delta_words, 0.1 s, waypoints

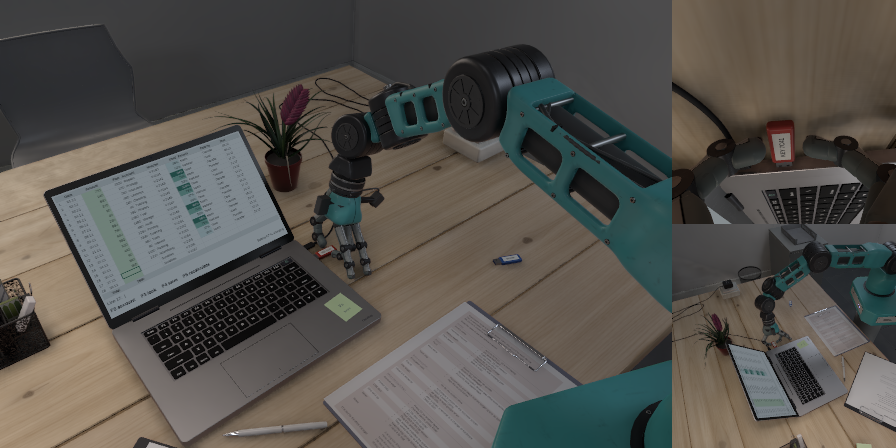R -8 670 753, -23 95 -21, 61 -3 -79, 23, tips 0 -19 108, 19 86 109, 0 18 109, -19 86 108. Camera 676, 1 63 78, 100 -1 0

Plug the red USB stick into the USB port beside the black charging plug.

R up 3 away 1 tipaway 1 open 1t500500499i500500500m500501500r500500500
